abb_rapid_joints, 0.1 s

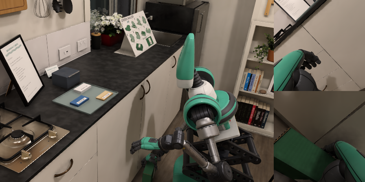R joints 26 10 -34 47 -53 -20 91, 409 -171 115, -6 2 -100, 99 -12 -6, 91, tips 15 -7 124, 21 96 127, 4 101 125, -12 102 121, -28 101 104. L joints -2 37 73 131 90 -85 -21, 419 454 764, 30 -7 -95, -92 25 -31, 73, tips 15 -3 124, 21 -91 125, 4 -90 125, -13 -91 121, -27 -92 108. Torso joints 15. Base. Camera 331 1476 1631, 12 -88 -46, -99 -16 6
T_ROB_R: MoveAbsJ [25.7,9.8,-34.0,46.6,-52.6,-20.1,90.6], vmax, fine, tool0;
T_ROB_R: g_MoveTo 91.3;
T_ROB_R: Set_thumb [14.8,-7.4,124.1];
T_ROB_R: Set_index [21.0,96.4,126.9];
T_ROB_R: Set_middle [3.9,101.4,125.2];
T_ROB_R: Set_ring [-12.4,101.6,121.3];
T_ROB_R: Set_little [-28.3,100.6,104.4];
T_ROB_L: MoveAbsJ [-1.6,37.0,73.4,131.0,89.7,-84.5,-21.0], vmax, fine, tool0;
T_ROB_L: g_MoveTo 72.7;
T_ROB_L: Set_thumb [15.3,-2.8,124.4];
T_ROB_L: Set_index [21.1,-90.6,125.5];
T_ROB_L: Set_middle [3.7,-90.4,125.3];
T_ROB_L: Set_ring [-12.6,-91.1,121.4];
T_ROB_L: Set_little [-27.2,-92.3,107.7];
Set_torso [14.8];
Set_base [0.0,0.0,0.0];

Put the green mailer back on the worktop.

T_ROB_R: MoveAbsJ [25.8,9.7,-34.0,46.3,-53.0,-20.1,90.8], vmax, fine, tool0;
T_ROB_R: g_MoveTo 91.2;
T_ROB_R: Set_thumb [14.9,-5.4,124.1];
T_ROB_R: Set_index [21.2,100.9,125.0];
T_ROB_R: Set_middle [3.9,99.9,125.2];
T_ROB_R: Set_ring [-12.4,99.6,121.3];
T_ROB_R: Set_little [-28.5,99.9,104.8];
T_ROB_L: Set_thumb [15.3,-2.9,124.5];
T_ROB_L: Set_index [21.0,-90.2,125.4];
T_ROB_L: Set_middle [4.5,-91.2,125.3];
T_ROB_L: Set_ring [-12.5,-91.2,121.4];
T_ROB_L: Set_little [-27.2,-92.4,107.6];
Set_base [0.1,0.0,0.0];
